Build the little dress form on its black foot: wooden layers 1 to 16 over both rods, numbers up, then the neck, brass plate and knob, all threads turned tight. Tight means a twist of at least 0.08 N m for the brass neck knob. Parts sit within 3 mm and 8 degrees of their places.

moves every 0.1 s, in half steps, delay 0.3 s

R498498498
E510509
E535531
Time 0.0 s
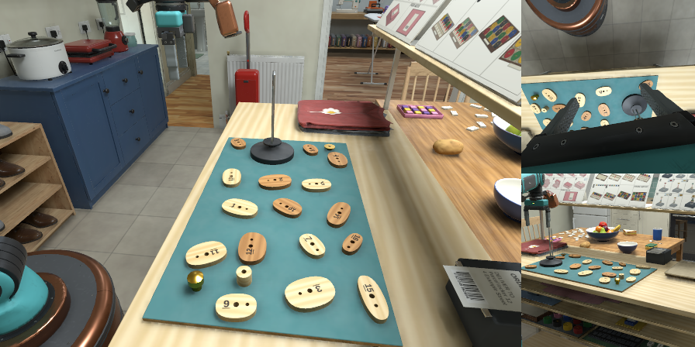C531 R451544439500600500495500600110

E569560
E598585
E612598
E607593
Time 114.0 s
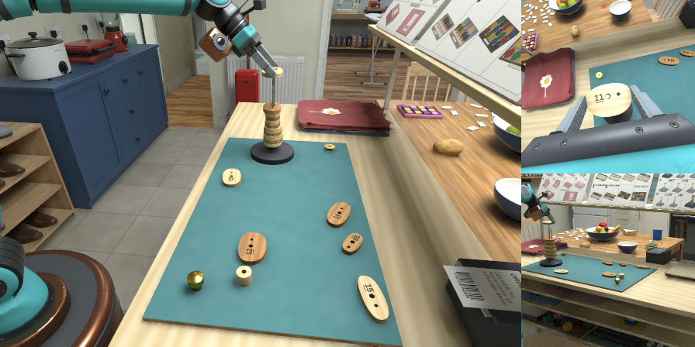C531 R508552465568573493489500401077

R498556498
R498536498
R496518497
R498506498500500500511
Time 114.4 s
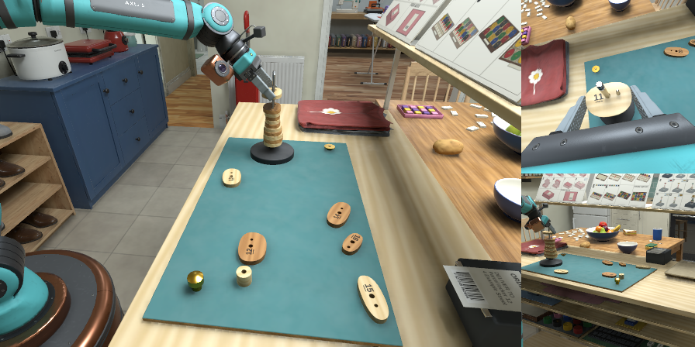C531 R509567465568573492489500401077

R498500498
R498498498
hold
hold
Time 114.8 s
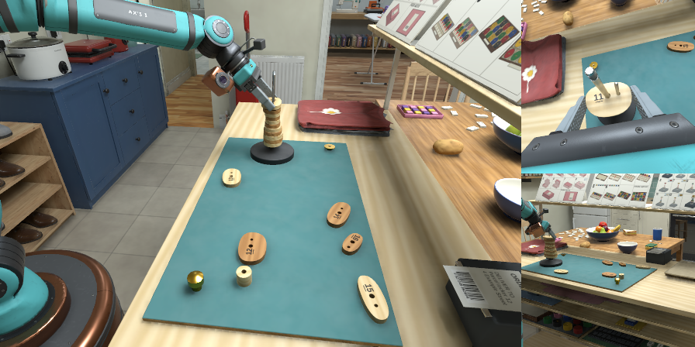C531 R509571465568573492489500401088

hold
R481482493
R464466484502504500500
R446456455502514502500
R438462424501528504500
R443478392501542506500
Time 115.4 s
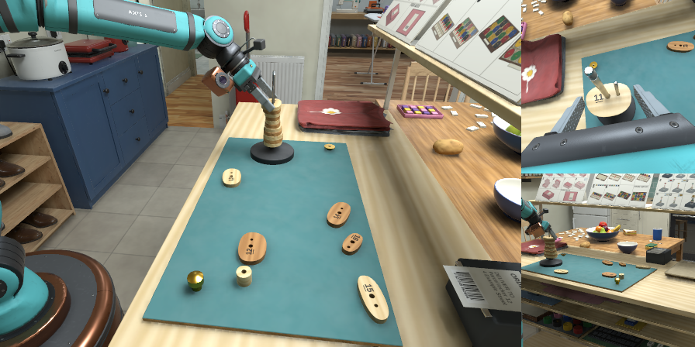C531 R506569464568573492488500401088

R450492370503556508500
R465512356504564510500
R478526353505566510483
R494538355504568509500
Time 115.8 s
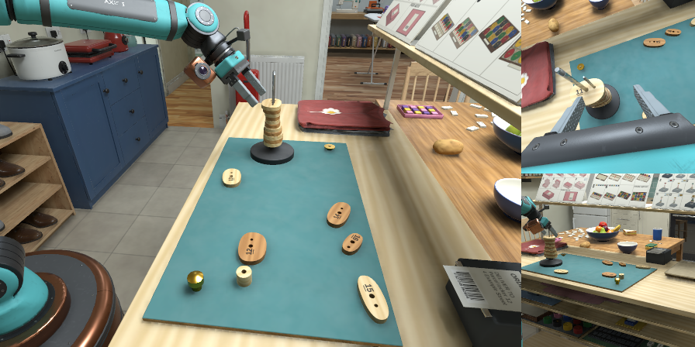C531 R495564446561576477464501407088

R503544358505570509500
R511550362506574509500
R516554366507574505500
R517556368508574504500
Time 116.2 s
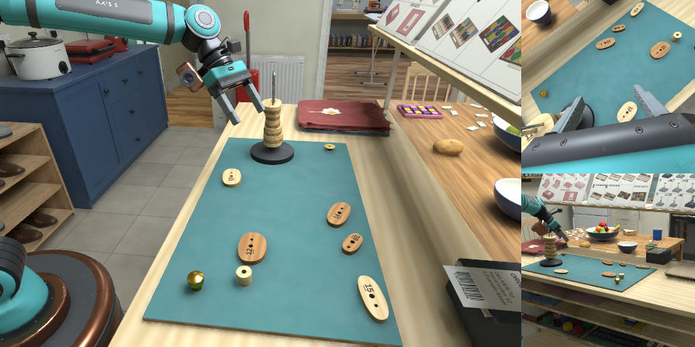C531 R493569422545580460432501426088

R513558370507574505500
R506560371506570503500
R501560374504562501500
R492562377504548500500
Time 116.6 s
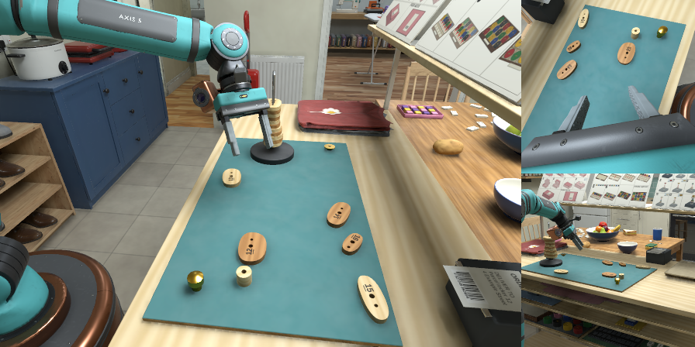C531 R496580397519584448406501466071

R490564389504532502500
R488556413502518501500
R493542439500508500500
R494522469
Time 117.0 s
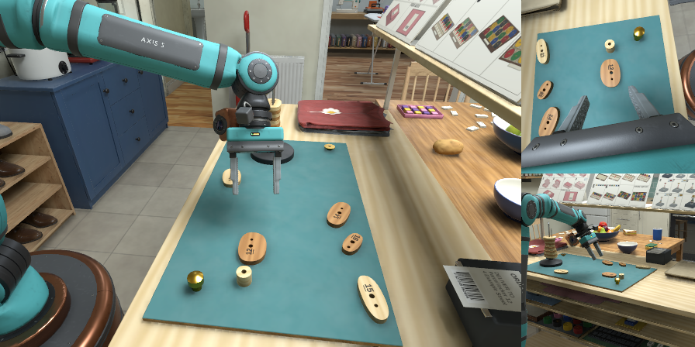C531 R496592373498586449400500503071

hold
R498498500
hold
hold
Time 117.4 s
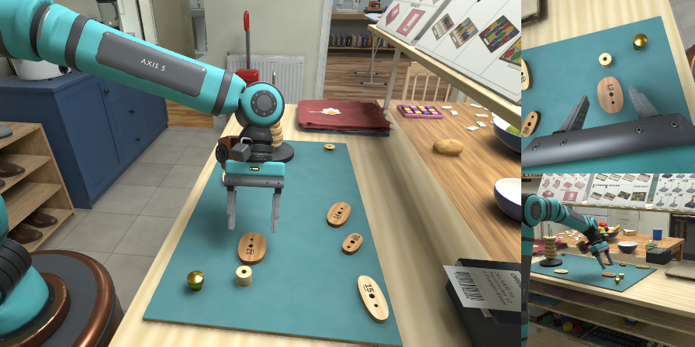C531 R495600363495586449400500509071

R498498499
hold
R498498501
hold
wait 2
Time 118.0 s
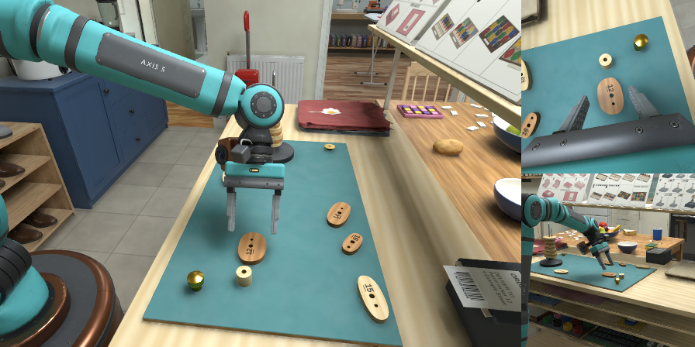C531 R495600363495586449400500509071

R497518495
R497538489
R497546489
R498536493
R499524498
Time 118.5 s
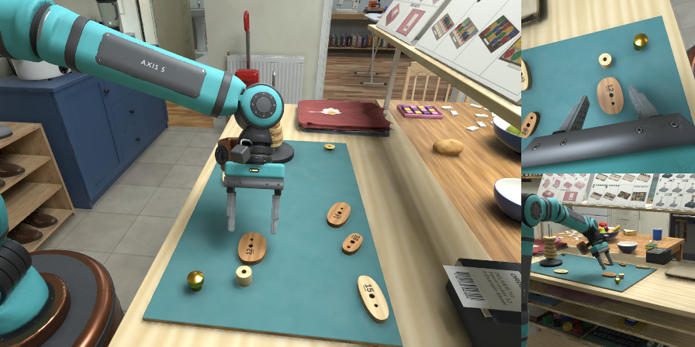C531 R495603362495586449400500509071

R498516500
hold
hold
R498498500
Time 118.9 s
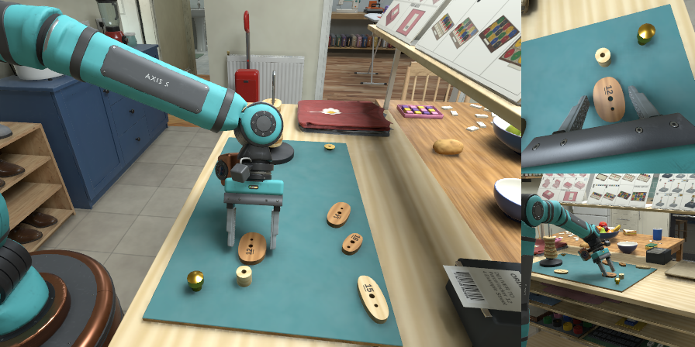C531 R495609361495586449400500509071

R498498499500500500473
hold
hold
hold
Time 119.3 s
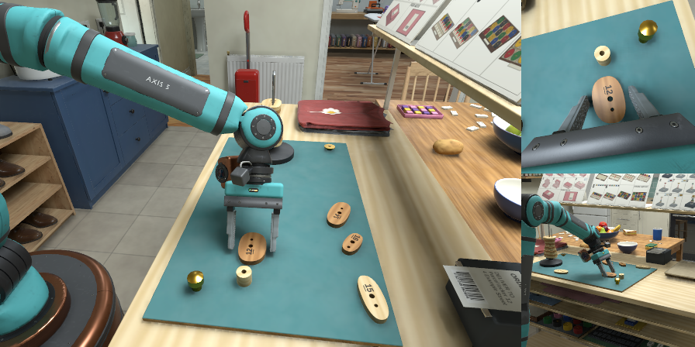C531 R495610361495586449400500509061

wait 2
R499474504500504500500
R499448510500512498500
R499424531502530499500
R499414549504548499500
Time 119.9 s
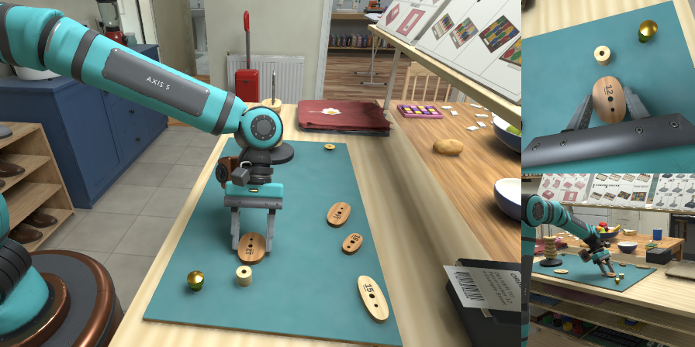C531 R495609361495586449400500510054

R500418567506564499500
R501426576508572497500
R500432586510576494500
R501432593511578493500
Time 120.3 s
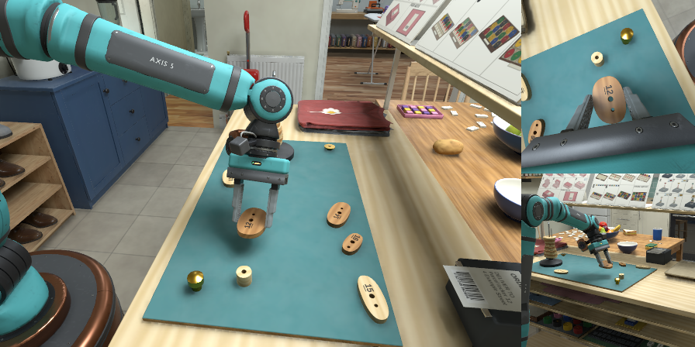C531 R495594369483587454407500537054

R503432602510578491500
R504430609508578493500
R504428614505578493500
R506426617505580492500
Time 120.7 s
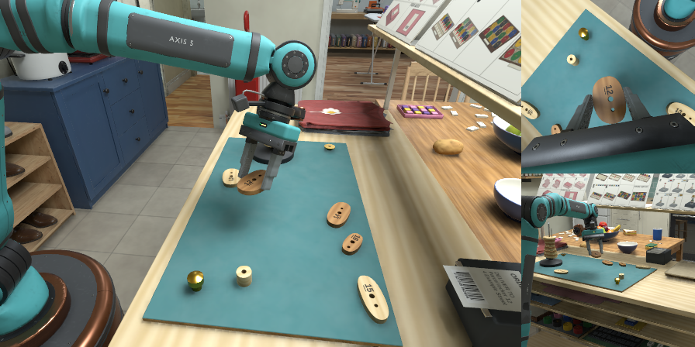C531 R496579389467591476442501581054

R505424620503580495500
R506424620503580494500
R508428619501580498500
R508430618502580501500
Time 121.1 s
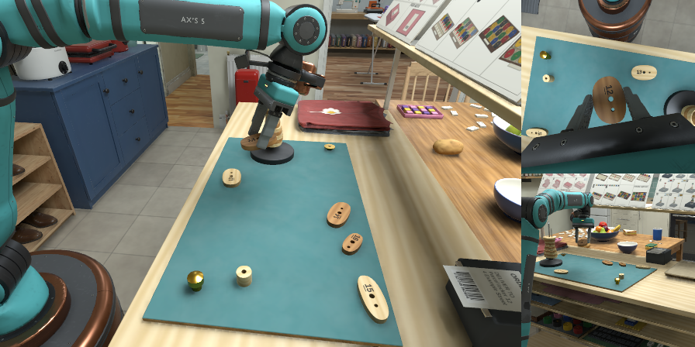C531 R497567409464593493483501599054

R508434614503578503500
R509438610505578505500
R511444602505578507500
R511450596508580508500
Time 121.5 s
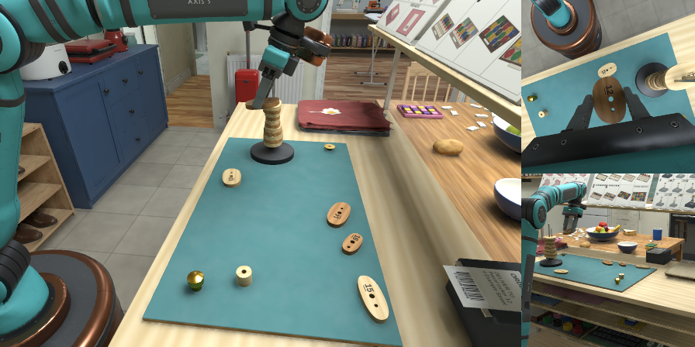C531 R499553434466593514540501591054

R513458585509580507500
R513464578511580507500
R515474568512578506500
R517482561512578504500
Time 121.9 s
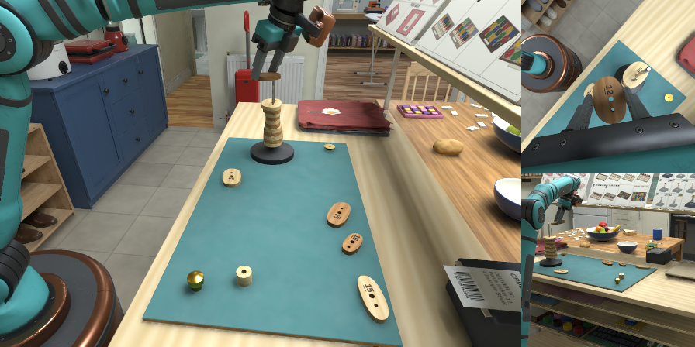C531 R501545450473591532577500564054

R518492551511578501500
R519500542511574499500
R517514532508558498500
R513520524504538500500
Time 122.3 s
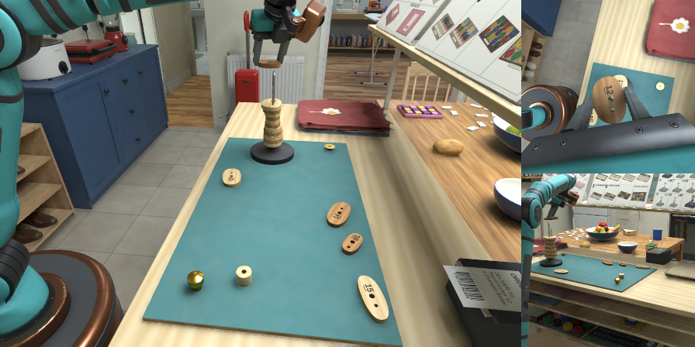C531 R504541462491588547598501519054

R508516513502520501500
hold
R499498498500502498500
hold
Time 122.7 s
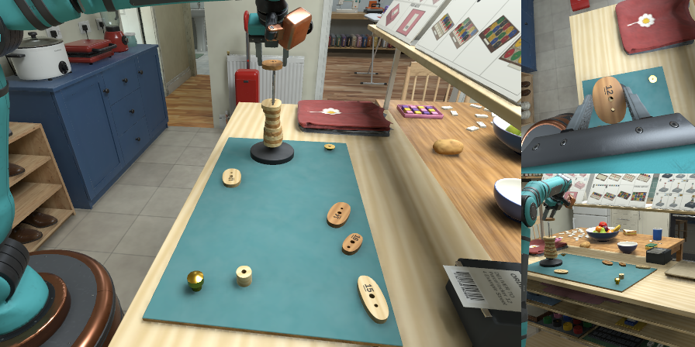C531 R508545467505586551599501490054

hold
R499500498
R499504498
R497510497
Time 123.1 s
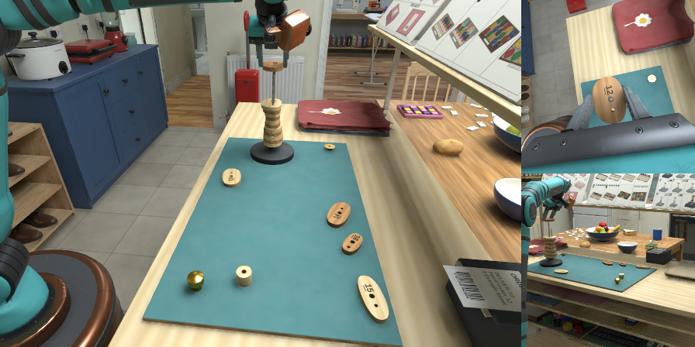C531 R508545467506586551599500489054

R496512499
hold
R498502500
hold
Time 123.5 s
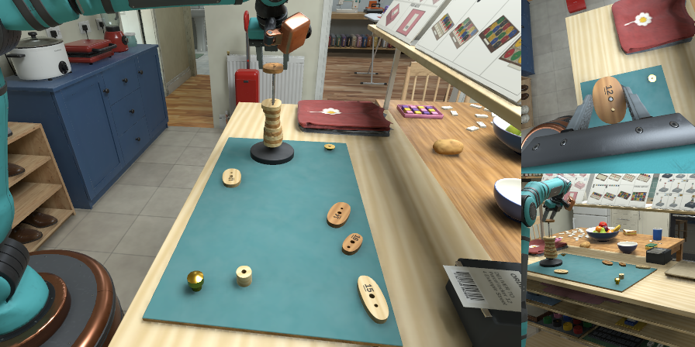C531 R507547467506586551599500489054

R499498498
hold
hold
hold
R499496498
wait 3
R497510497
R497528497
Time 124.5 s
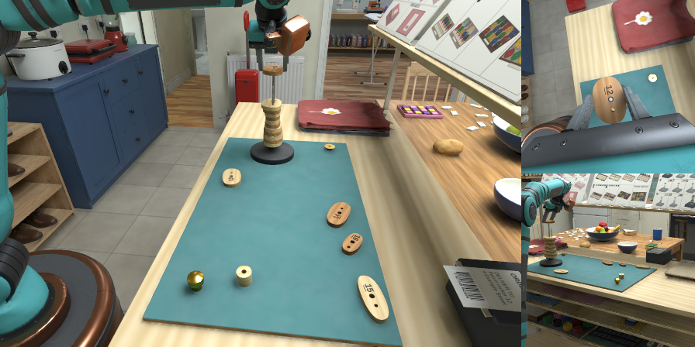C531 R508547467506586551599500489054

R499554498
R499572498
R499576498
R499568498
R499548498
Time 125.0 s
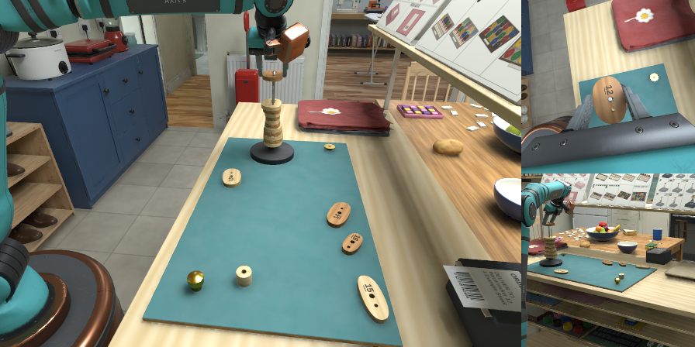C531 R508555467506586551599500489054

R499532498
R499514498
R499506498500500500511
R499500498
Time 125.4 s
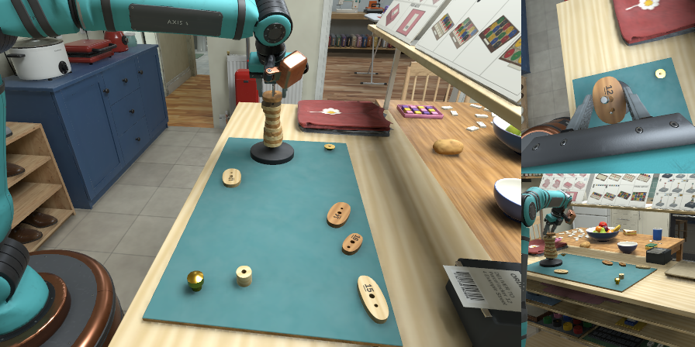C531 R508567467506586551599500489054

hold
hold
hold
hold
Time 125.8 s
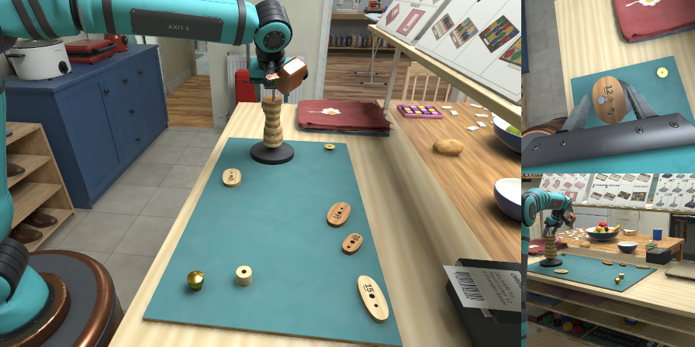C531 R508569467506586551599500489065

R495492478498500500500
R491490453498498500500
R483504418494494501500
R475528397492490500500
R460554390489488501500
R445568397487488501500
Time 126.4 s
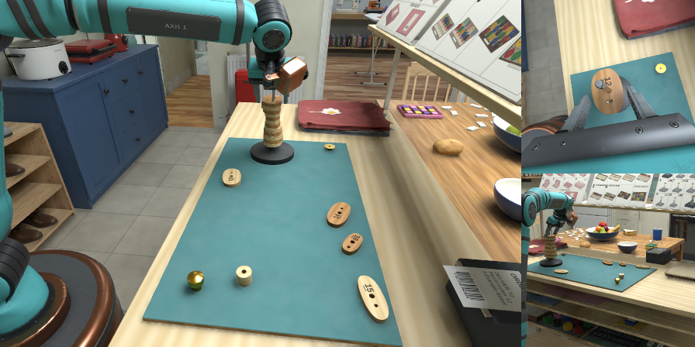C531 R506569457504587549600500491065

R428576410487488500500
R420580422487488500500
R416582435489488500500
R419582446489490500500
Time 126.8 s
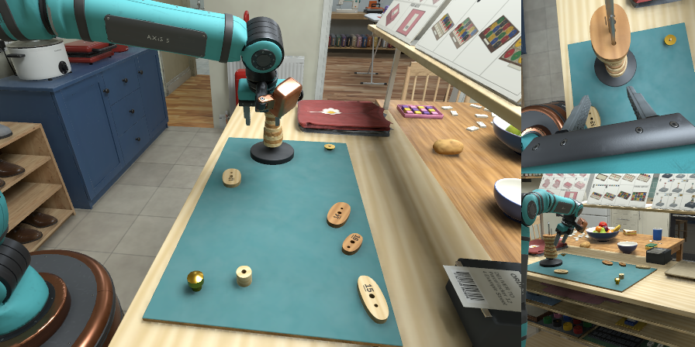C531 R497581440501590544600500498065

R435568463491494500500
R456550476
R478528486497498501500
hold
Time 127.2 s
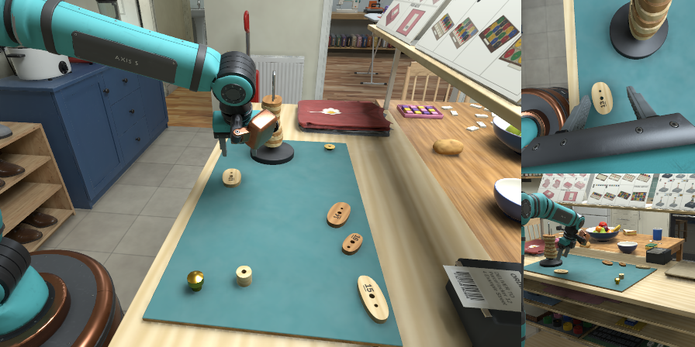C531 R482596429499592539600499504065

hold
hold
hold
hold
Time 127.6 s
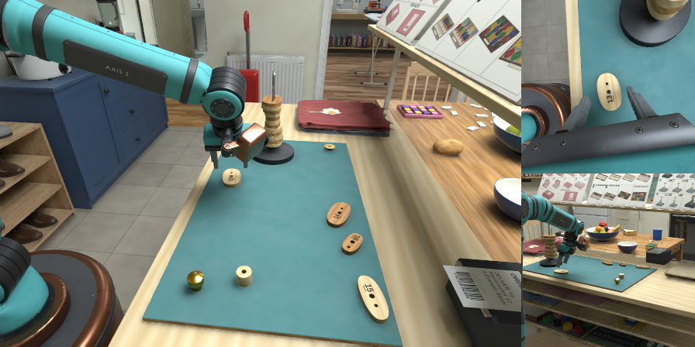C531 R480600427498593538600500505065

R499498502
hold
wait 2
R497518505
R498536512
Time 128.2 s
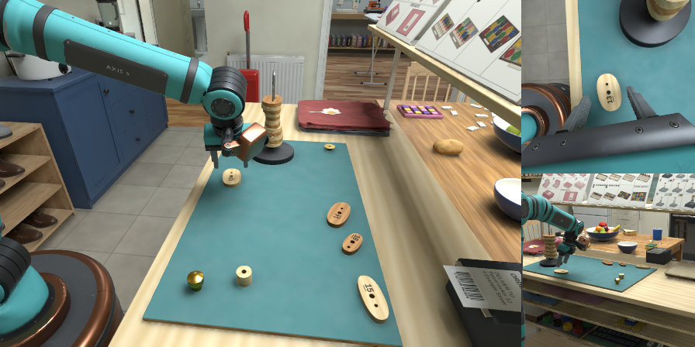C531 R480600428498593538600500505065

R498544512
R499538506
R497526501
R498516499
R498506499
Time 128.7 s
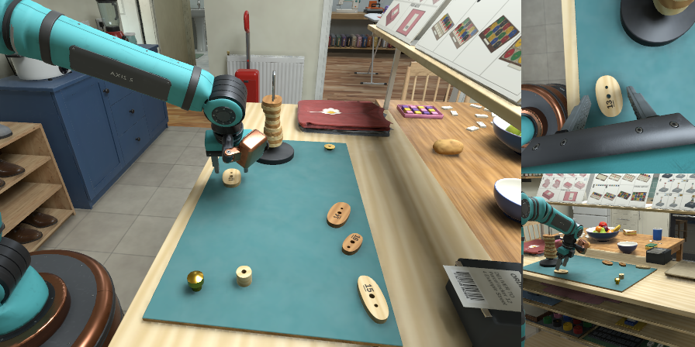C531 R480607430498593538600500505065

hold
hold
R497498501500500500474
hold
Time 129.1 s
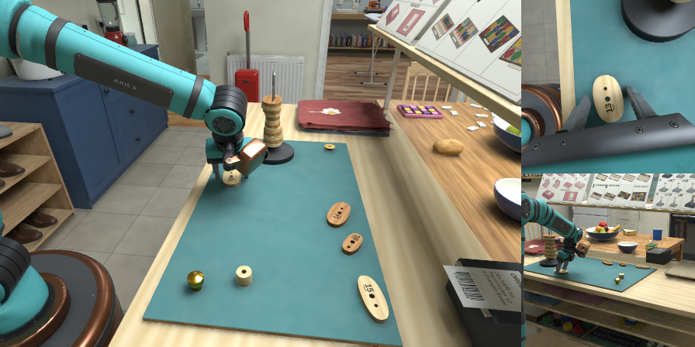C531 R480610430498593538600500505065

hold
hold
R498496499
hold
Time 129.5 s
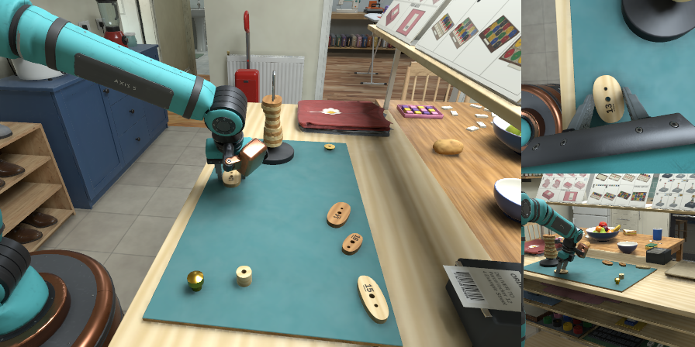C531 R480610430498593538600500505049

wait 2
R502474501500494500500
R505446503498486499500
R509422508497466498500
R514416511492444498500
R516420511488428496500
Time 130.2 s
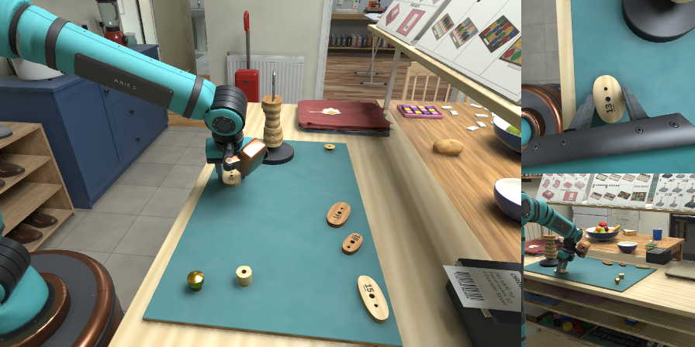C531 R480608430497593537600500508049

R515428510486422495500
R512432508485422491500
R512432509487422489500
R511432509490422489500
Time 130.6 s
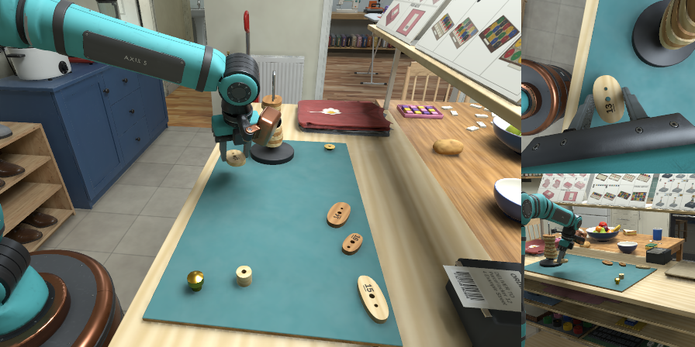C531 R483593432487595528590499544049

R512432510490420489500
R510430512494420490500
R508428516496420491500
R510428518499420493500
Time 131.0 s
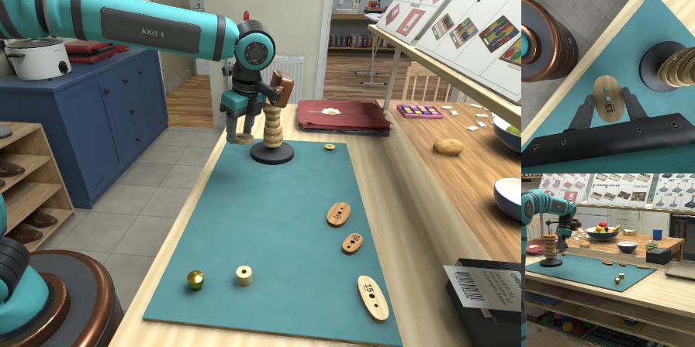C531 R486580434483598512556500583049

R511428520500418497500
R511430523500420503500
R513432528499420508500
R515436531497420511500
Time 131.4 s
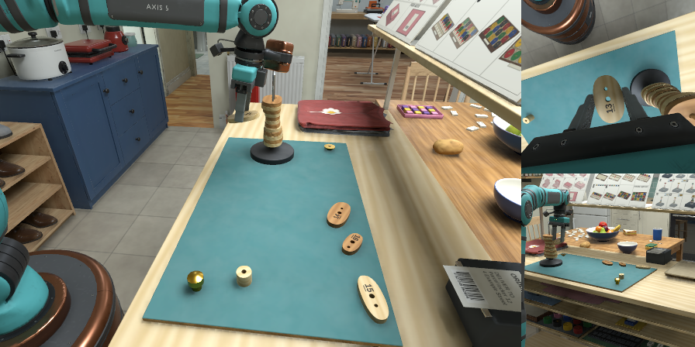C531 R488565437486599499498500600049

R519440533495420513500
R521446535490420514500
R527450538487422514500
R530458541486422513500
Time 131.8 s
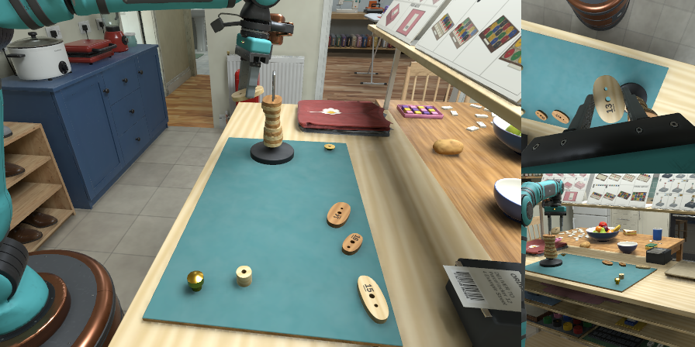C531 R491554442483598491453500588049

R537464546485422510500
R544476554486424506500
R551486561488432505500
R546502556491450503500
